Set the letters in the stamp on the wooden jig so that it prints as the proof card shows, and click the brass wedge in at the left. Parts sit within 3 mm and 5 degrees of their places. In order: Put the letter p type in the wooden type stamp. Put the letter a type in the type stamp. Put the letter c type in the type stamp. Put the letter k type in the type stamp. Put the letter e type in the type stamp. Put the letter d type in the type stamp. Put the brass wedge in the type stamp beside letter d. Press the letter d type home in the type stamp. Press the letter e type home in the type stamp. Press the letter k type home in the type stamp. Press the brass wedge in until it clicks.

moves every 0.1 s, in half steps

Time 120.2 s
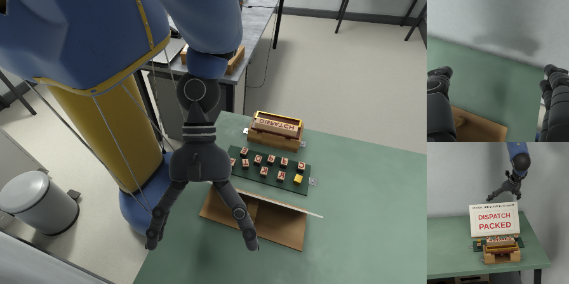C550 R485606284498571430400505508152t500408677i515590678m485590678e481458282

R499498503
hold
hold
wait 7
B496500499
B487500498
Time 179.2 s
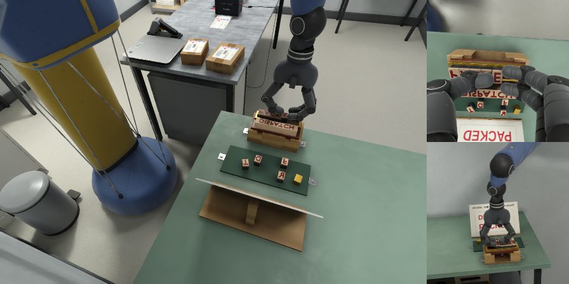C550 R545620378499600493593499464011t500482659i515515660m485515660e452497346

R496500499513500494500
hold
hold
hold
R499498503
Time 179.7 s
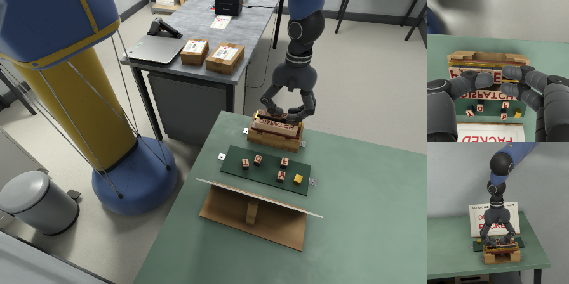C550 R545621378501600498593498464011t500482659i515515660m485515660e449498340

Rt500503499i500497499m500497499
Rt500499500i500499500m500499500
Rt500498500i500502500m500502500
Rt500497500i500503500m500503500
Rt500496500i500505500m500505500
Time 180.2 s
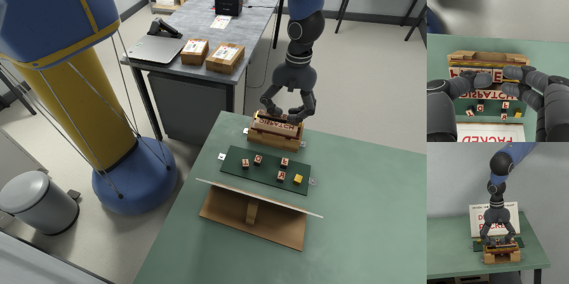C550 R545621378501600498593498464015t500480659i515517660m485517660e449498340

Ri500504500m500504500
hold
hold
R499494503
R499488503e505494509
R496480499492500496500
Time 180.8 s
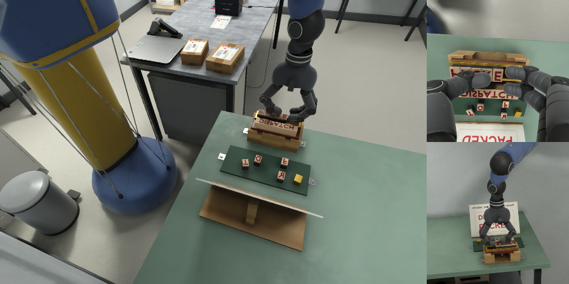C550 R545620378501600498593498464020t500478659i515520660m485520660e449497340

R490470495482500489500
R481470487471500482500
R472480477461502474500
R465490467458502473500e494464502
R458496459466502477500e492472496
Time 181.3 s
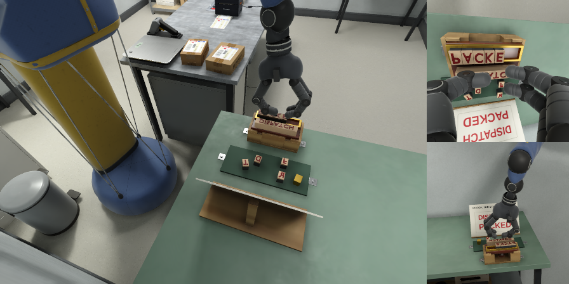C550 R541615373516595475591476466020t500478659i515520660m485520660e446487338

R456502451479504488500e483486478
R453510443497504497500e468502451
R454518441515504508500e452516427
R456530440531502518500e444534415
R463542449539502526500
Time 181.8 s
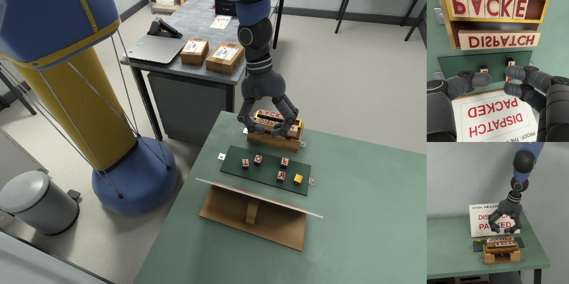C550 R529618358520593470589470465020t500478659i515520660m485520660e436487324

R470548457542502527500
R480540470536502522500
R488526481526502515500
R493514492516502510500
hold
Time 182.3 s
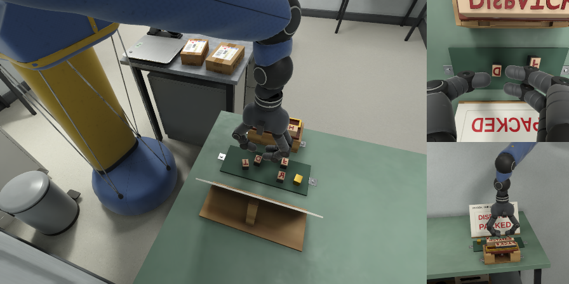C550 R523628349500600499591499458020t500478659i515520660m485520660e430498314

hold
hold
R499498503
hold
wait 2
R499500504
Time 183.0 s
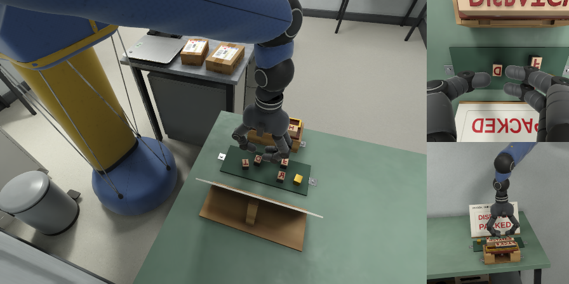C550 R523629349500600500591500458020t500478659i515520660m485520660e429499314

hold
R499498503
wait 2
R499500503
R499504503
R499508503
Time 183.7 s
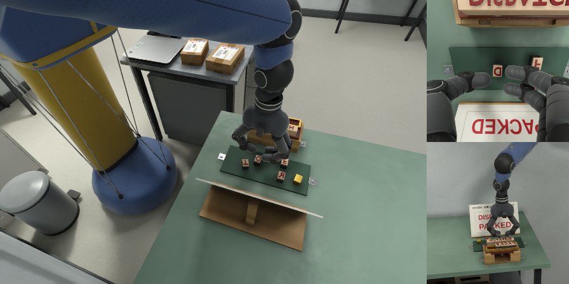C550 R523629349500600500591500458020t500478659i515520660m485520660e429499313

R501512502
R501514502e506512505
R499514503e506512505
R499514503e506512505
R499514503
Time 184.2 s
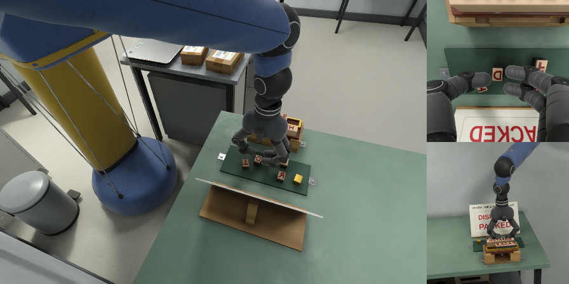C550 R523634349500600500591500458020t500478659i515520660m485520660e430501314

R499510503
R499504503
R499500503
hold
hold
R501498504
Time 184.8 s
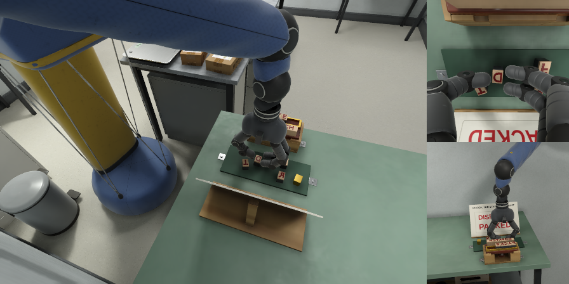C550 R522636349500600500591500458020t500478659i515520660m485520660e430503314

Rt500506500i500495500m500496500
Rt500507500m500495500
Ri500494500m500495500
Rt500504500i500494500m500495500
Rt500500499i500498499m500499499
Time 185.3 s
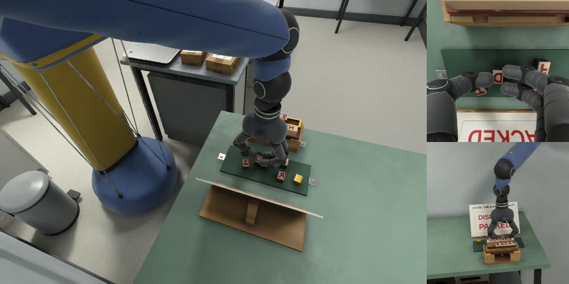C550 R523635349500600500591500458011t500483660i515516662m485516661e431503314

Rt500502497i500497497m500498498
R499498503t500503497m500498498
R499486503t500505498i500496498m500496499
R499472503497496497500t500506498i500495498m500496499
R502448506490488488500t500506497
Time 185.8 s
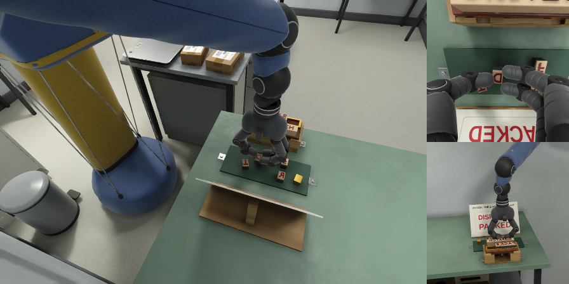C550 R523633349501600499591499459011t500483659i515516660m485516660e430501314

R504428511481478479500t500506496i500494497m500495497e482442491
R505416517468464470500e482422497
R509418522458448467500t500507496i500493497m500494497e488412510
R517436528455434476500e507424529
R522456531455424489500e522438543
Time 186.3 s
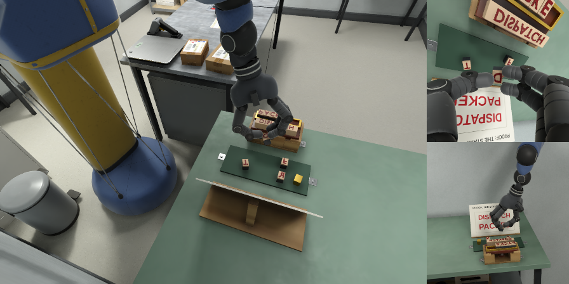C550 R526613354532592475595470510010t500483659i515515661m485515660e427480315

R526478530458420507500e530456549
R525490528464420518500e532468551
R525496528467420523500e531468553
R525496528468420525500e532468557
R525496528467420527500e533472559
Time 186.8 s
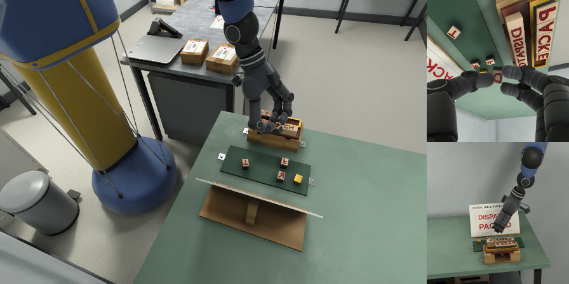C550 R534612360537589472562499578010t500482659i515515661m485515660e434469329

R526496530467420527500e534474563
R526496530468422527500e530472564
R528496529468420525500e529474566
R528496529466418525500e530478568
R525498528468420527500e528480569
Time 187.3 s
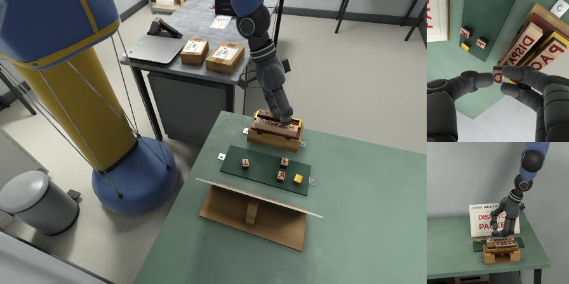C550 R541612368537589472490534593010t500482659i515515661m485515660e442460348

R527496527472420532500e526480570
R525496528476420539500e528490569
R529498527485422546500e530502568
R529506525496428554500
R527516519507436556500e542564539
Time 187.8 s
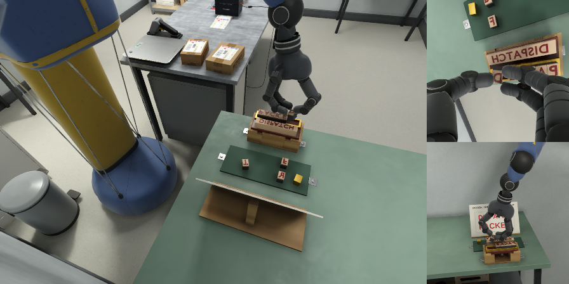C550 R548613374516597480421525556010t500482659i515515661m485515660e450458367

R522522516512448553500e543594518
R514522510512466538500e536592510
R507514508509480522500e526570509
R500504506e514540506
R497498505501496502500e508520506
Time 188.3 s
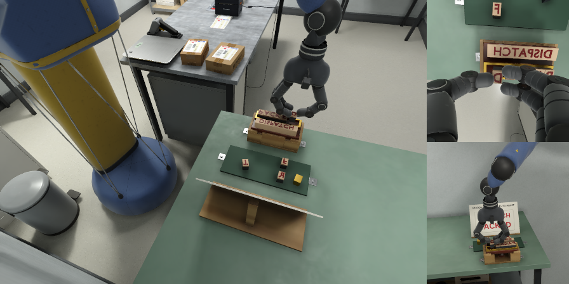C550 R550618376495599489407500536010t500482659i515515661m485515660e457474369

hold
hold
hold
hold
R498498501
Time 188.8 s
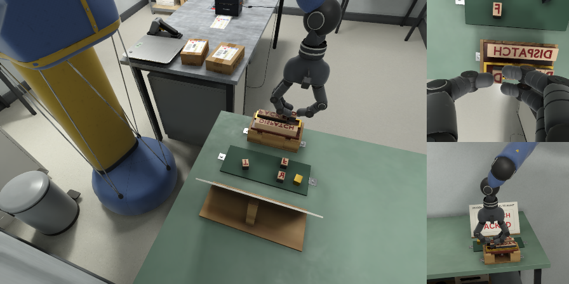C550 R550618376496599489407500536010t500482659i515515661m485515660e457474369

R497496499
hold
hold
hold
R499500503496500499500
R497502505493500498500e508518506
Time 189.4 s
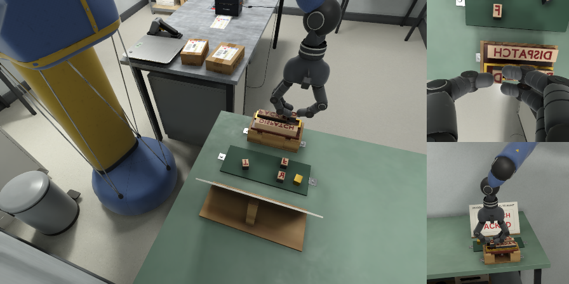C550 R550618376496599488407500536010t500482659i515515661m485515660e457474370

R494502506493498498500e509522501
R495504504493498498500e507520502
R497504505492498500500e509526510
R497504505492500502500
R498504507e509526508
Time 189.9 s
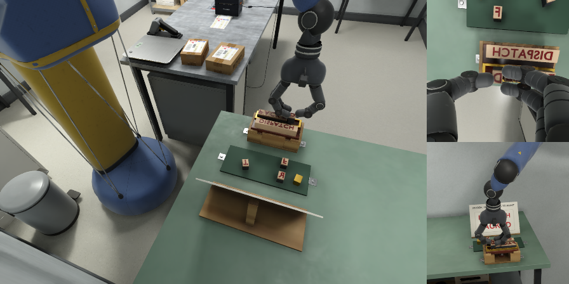C550 R550619376497598482406503535010t500482659i515515661m485515660e458478370

R500500506e505526496
R499500503506500498500e494524468
R496500499513500494500e486522441
R492502496519500492500e477528419
R492502496522500491500e472534410
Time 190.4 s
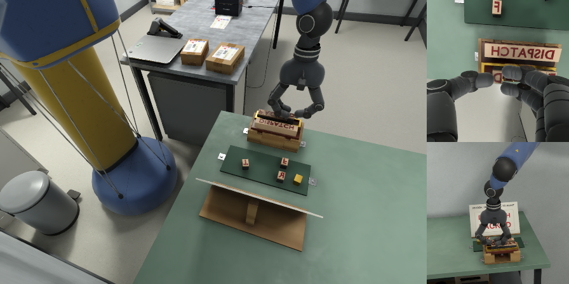C550 R549620377499599487406503535010t500482659i515515661m485515660e455482359

R492502496521500494500e474536422
R495500497515500495500
Re488524468
R499496503504500499500
R499498503
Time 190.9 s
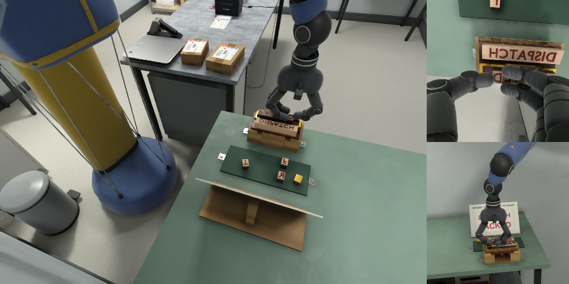C550 R549621376503600500407503535010t500482659i515515661m485515660e450486346

Rt500508495m500495498
hold
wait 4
Rt500504497i500497498m500497499
Rt500501500i500499500m500499500
Rt500498500i500502500m500502500
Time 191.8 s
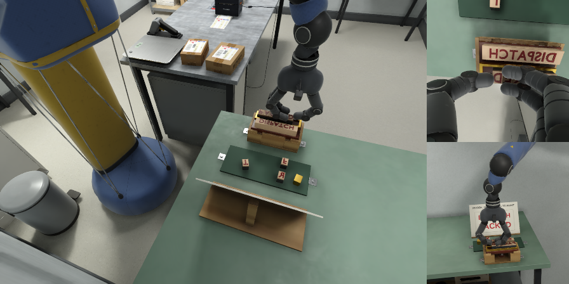C550 R549621376503600501407503536011t500482659i515515661m485515660e450486346

Rt500497500i500503500m500503500
R499496504t500495500i500505500m500505500
Ri500506500m500504500
Ri500504500m500503500
R499498503
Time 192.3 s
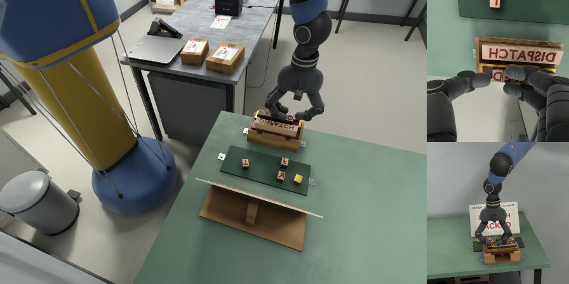C550 R549620376503600501407503536021t500478659i515521661m485520660e450486346

hold
hold
R499494503i500499500
R499488503499500498500
R498480501494506494500
R497472499486516483500
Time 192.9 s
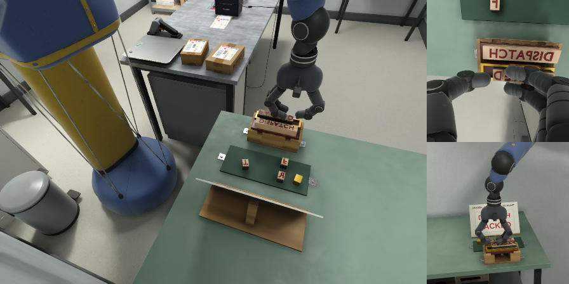C550 R549618376507600498408507538021t500477659i515521661m485521660e449484345

R496472493478528471500
R493482485475542460500
R494490479479556454500
R496496474490566455500
R497500470504574459500e492532473
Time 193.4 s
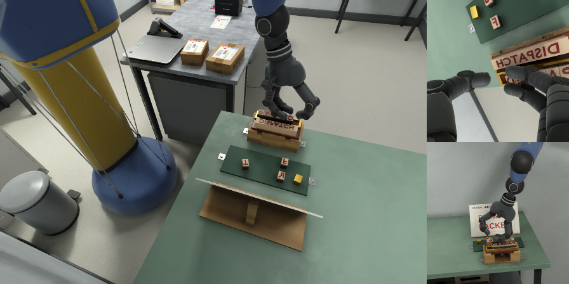C550 R548614369534590473445542572021t500477659i515521661m485521660e444481337

R498502465517576466500e487540466
R499498463525576471500e484544461
R498498461530576474500e480550456
R500498465530574474500e479548458
R500498465530576474500e477546461
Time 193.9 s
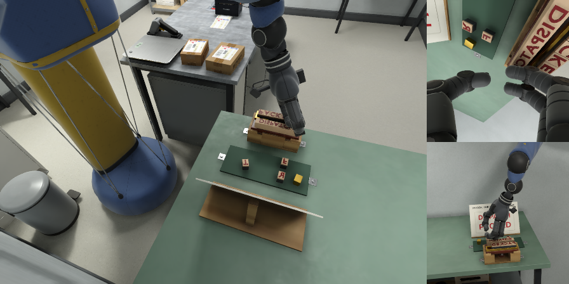C550 R548615359536588470516526595021t500477659i515521661m485521660e439492326

R498498465530574474500e481548464
R499498463530574474500e479546465
R499500463532576473500e477546465
R499498463530574474500
R500498465530574474500
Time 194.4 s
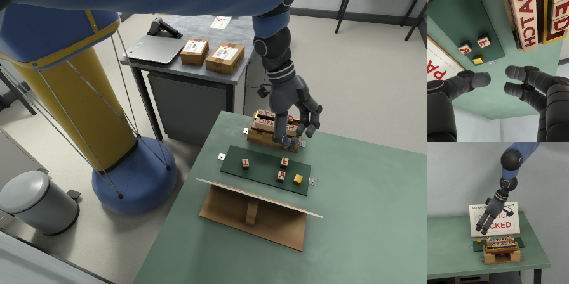C550 R548615348536588470576490564021t500477659i515521661m485521660e433502317

R500498465530574474500
R499500463533576477500
R499508463535578485500
R503520461539576498500e506546506
R506534465545572516500e532542534
